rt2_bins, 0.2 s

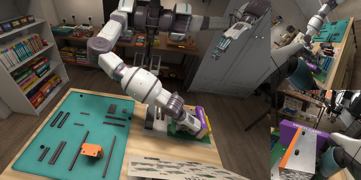R 678 283 59, -18 6 -98, 25 97 1, 0, tips 22 47 153, 24 78 155, 9 56 79. L 330 429 385, 0 0 -100, -77 64 0, 119, tips 21 12 152, 34 -127 155, 9 -129 155. Base. Camera 1107 16 694, -74 -7 -67, -15 99 7

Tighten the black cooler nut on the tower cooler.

0 128 128 128 128 128 123 255 128 128 128 128 128 128 128 128 128 128 128 128 128 128 128 0 128 128 128 128 128 128 128 128 128 128 128 128
